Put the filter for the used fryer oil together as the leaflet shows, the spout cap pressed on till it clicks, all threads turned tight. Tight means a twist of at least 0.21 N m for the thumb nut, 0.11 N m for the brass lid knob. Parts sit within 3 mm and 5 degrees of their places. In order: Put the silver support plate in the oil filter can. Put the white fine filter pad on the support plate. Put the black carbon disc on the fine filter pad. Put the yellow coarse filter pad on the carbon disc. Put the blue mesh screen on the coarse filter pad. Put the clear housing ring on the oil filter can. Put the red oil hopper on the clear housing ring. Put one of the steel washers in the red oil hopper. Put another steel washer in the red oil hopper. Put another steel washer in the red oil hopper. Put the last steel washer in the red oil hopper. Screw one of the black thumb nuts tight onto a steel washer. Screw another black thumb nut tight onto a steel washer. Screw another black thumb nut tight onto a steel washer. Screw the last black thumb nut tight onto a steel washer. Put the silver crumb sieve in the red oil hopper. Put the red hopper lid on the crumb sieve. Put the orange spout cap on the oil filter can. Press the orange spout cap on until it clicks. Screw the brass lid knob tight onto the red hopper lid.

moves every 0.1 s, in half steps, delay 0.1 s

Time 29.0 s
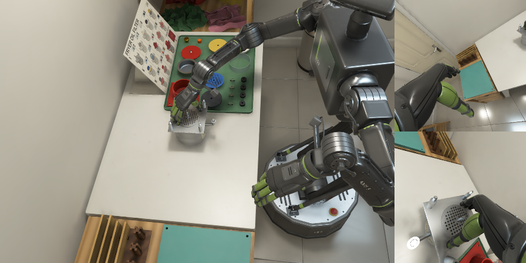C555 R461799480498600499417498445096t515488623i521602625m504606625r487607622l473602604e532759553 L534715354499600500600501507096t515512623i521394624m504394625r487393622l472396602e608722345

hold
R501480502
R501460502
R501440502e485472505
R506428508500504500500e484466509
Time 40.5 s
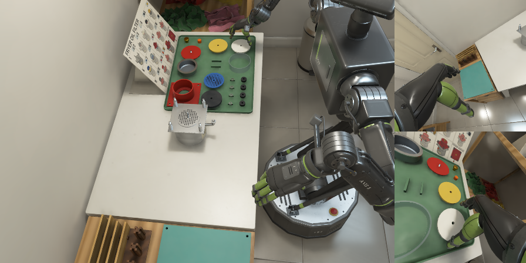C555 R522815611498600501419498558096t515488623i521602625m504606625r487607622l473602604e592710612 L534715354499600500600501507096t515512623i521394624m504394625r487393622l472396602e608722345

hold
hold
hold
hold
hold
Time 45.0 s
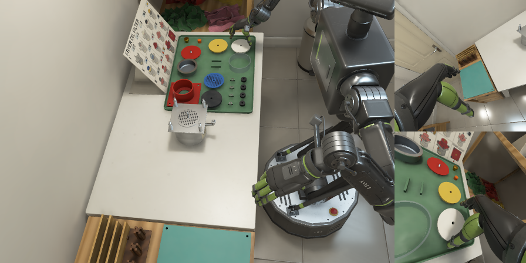C555 R522815611498600501419498558096t515488623i521602625m504606625r487607622l473602604e592710612 L534715354499600500600501507096t515512623i521394624m504394625r487393622l472396602e608722345

hold
hold
R502498500
R503498503
R503498503500502498500
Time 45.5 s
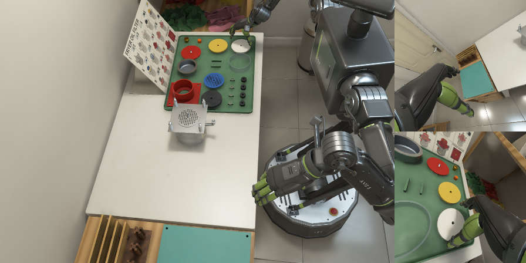C555 R522815612498600501419498558096t515488623i521602625m504606625r487607622l473602604e592710612 L534715354499600500600501507096t515512623i521394624m504394625r487393622l472396602e608722345

hold
R500498498500500500500
hold
hold
hold
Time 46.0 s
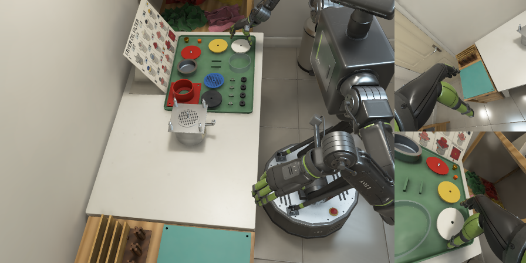C555 R522815612499600501419499559096t515488623i521602625m504606625r487607622l473602604e592710612 L534715354499600500600501507096t515512623i521394624m504394625r487393622l472396602e608722345

hold
hold
hold
hold
hold
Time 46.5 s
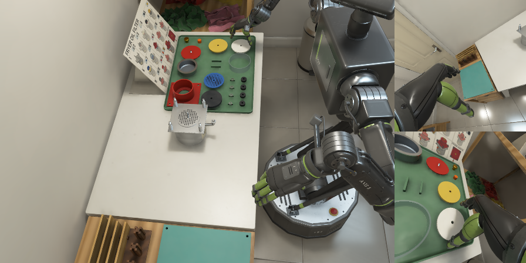C555 R522815612499600501419499559096t515488623i521602625m504606625r487607622l473602604e592710612 L534715354499600500600501507096t515512623i521394624m504394625r487393622l472396602e608722345

hold
hold
hold
hold
hold
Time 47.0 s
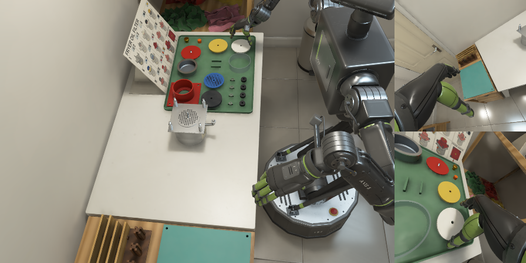C555 R522815612499600501419499559096t515488623i521602625m504606625r487607622l473602604e592710612 L534715354499600500600501507096t515512623i521394624m504394625r487393622l472396602e608722345

hold
hold
R500514500
R500528500
R502536500
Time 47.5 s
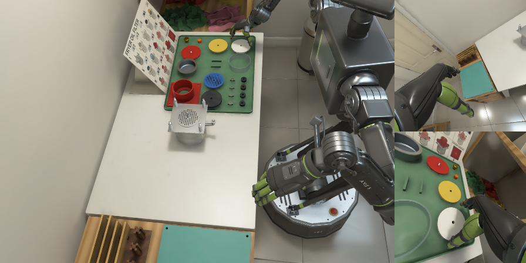C555 R522817612499600501419499559096t515488623i521602625m504606625r487607622l473602604e591711612 L534715354499600500600501507096t515512623i521394624m504394625r487393622l472396602e608722345

R502534500
R502530500
R500526498
R505516497
R508506494
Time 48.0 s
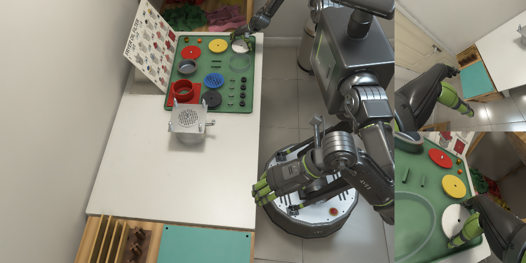C555 R523826611499600501419499559096t515488623i521602625m504606625r487607622l473602604e590719612 L534715354499600500600501507096t515512623i521394624m504394625r487393622l472396602e608722345

R507502496
Ri500505498
hold
Rt500510501i500503499m500495500r500495500l499495503
Ri500501500
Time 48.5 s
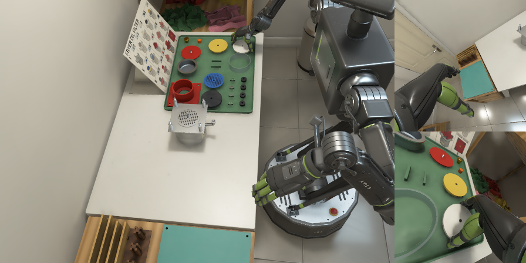C555 R524827611499600501419499559096t515488623i521603625m504606625r487607622l473601604e590719612 L534715354499600500600501507096t515512623i521394624m504394625r487393622l472396602e608722345

Rt500504501m500495500r500495500l500495502
Rt500504501i500498501m500499500r500496500l500501499
Rt500508502i500495502m500498501
Rt500514502i500494502m500497500
Rt500514502i500494502r500499500
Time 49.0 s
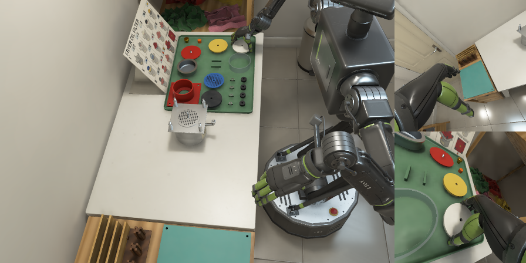C555 R524827611499600501419499559095t515494624i521604625m504603625r488599622l473594607e590719612 L534715354499600500600501507096t515512623i521394624m504394625r487393622l472396602e608722345

Rm500496500r500498500
Rt500512502i499493502
hold
hold
R500482500
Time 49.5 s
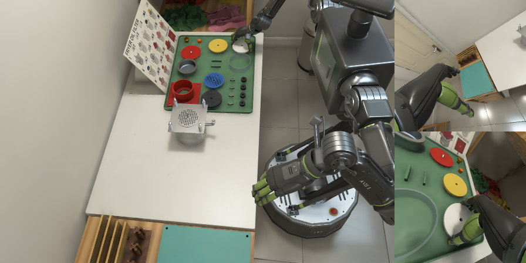C555 R524827611499600501419499559094t515494624i521604625m504603625r487599621l473595607e590719612 L534715354499600500600501507096t515512623i521394624m504394625r487393622l472396602e608722345

R500462500
R497440495
R493426484
R482416463
R471416440
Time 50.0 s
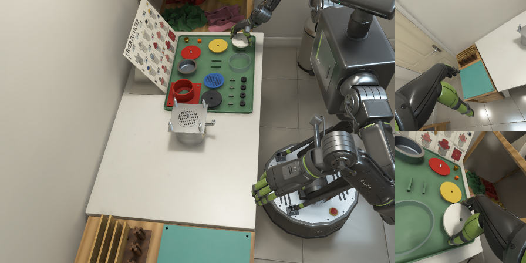C555 R523813609499600501419498559094t515494624i521604625m503603625r487599621l473595607e592710612 L534714354499600500600501507096t515512623i521394624m504394625r487393622l472396602e608722345

R460426417
R453442403
R449460394
R447472391
R445476391
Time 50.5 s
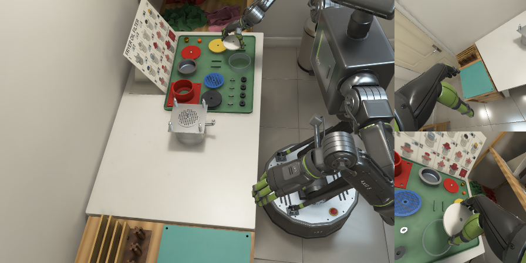C555 R510796583499600501419499559094t515494624i521604625m503603625r487599621l473595607e589715612 L534715354499600500600501507096t515512623i521394624m504394625r487393622l472396602e608722345

R445478391e420628463
R446478389e406612445
R446478389
R447480391
R448480389
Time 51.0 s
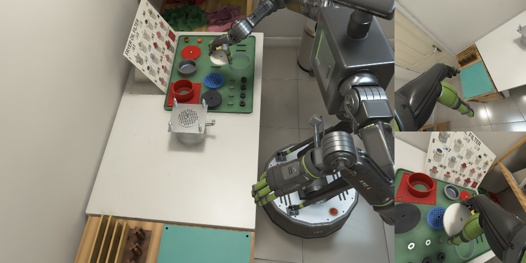C555 R495790553499600501419499559094t515494624i521604625m503603625r487599621l473595607e567748601 L534715354499600500600501507096t515512623i521394624m504394625r487393622l472396602e608722345

R448480389
R448478389500500502500
R448478389e417508397
R448478389e425496396
R448478389e433490392
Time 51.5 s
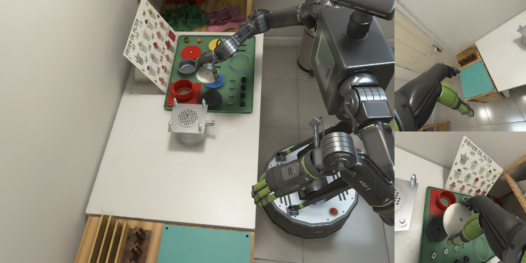C555 R480784522499600501419498559094t515494624i521604625m503603625r487599621l473595607e542758573 L534715354499600500600501507096t515512623i521394624m504394625r487393622l472396602e608722345

R447478391t499512502i500494502m501496501r500497501e443484390
R447478391e451476386
R449480394e459468386
R452490398i499495501r500499500e470468390
R457502410
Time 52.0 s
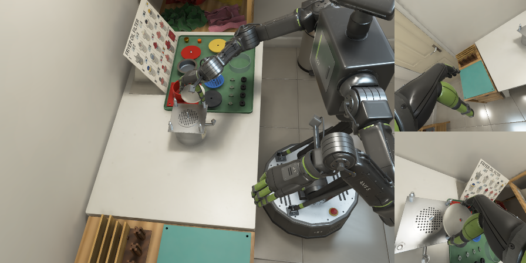C555 R466779491499600501419498559094t515494624i521603625m504603626r487598622l473596607e527753543 L534715354499600500600501507096t515512623i521394624m504394625r487393622l472396602e608722345

R473522440
R486534470
R496528493
R500514502
R501506504
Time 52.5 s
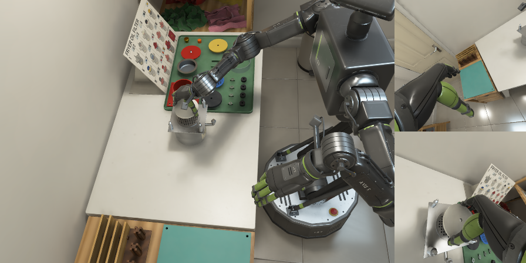C555 R460785479499600501419498559094t514493624i521602625m504602626r487598622l473596607e525750527 L534715354499600500600501507096t515512623i521394624m504394625r487393622l472396602e608722345

hold
R501498502500502500500
R501498502t501513502
hold
hold
